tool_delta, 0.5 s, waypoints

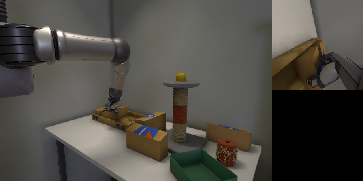R -137 302 961, 27 88 39, -76 -5 65, 50, tips 12 8 104, 18 70 105, 3 71 105, -11 72 102. Base. Camera 1090, 0 17 98, 100 1 0

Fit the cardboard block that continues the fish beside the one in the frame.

R492496485500500500516t500490500i500509500m500509500r500509500 B500500500
